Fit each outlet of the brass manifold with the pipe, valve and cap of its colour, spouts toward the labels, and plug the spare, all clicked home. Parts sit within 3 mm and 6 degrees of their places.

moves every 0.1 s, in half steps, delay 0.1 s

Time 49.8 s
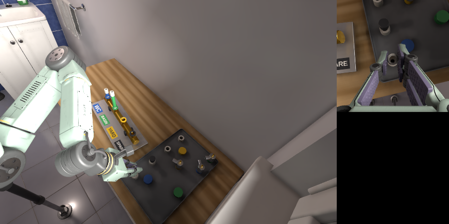C549 R484651307546585526549500413016e421591374

hold
hold
hold
R500478500
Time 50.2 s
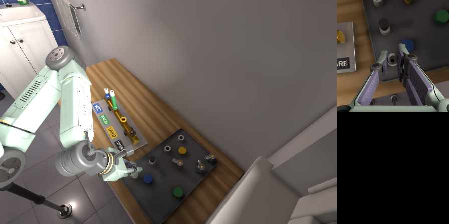C549 R484651307546585526549500413016e421591374

R500452500
R498434504
R494430513
R482442540500494500500e449500517
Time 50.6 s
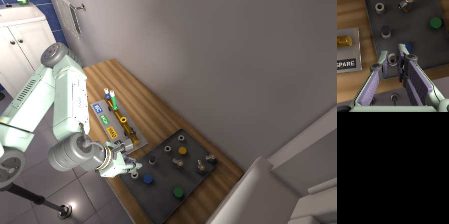C549 R484640308546585526548500413016e418588374

R468464564500490500500e428518529
R459480582500488500500e408530532
R453488589500488500500e397536527
R453492590502488501500e398540521
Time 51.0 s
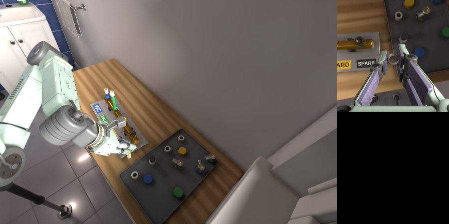C549 R477632322545585528554499416016e403591379

R454492591502486501500
R456494588502486501500e393520500
R454492591502486501500e381508487
R453492589500488500500e394520483
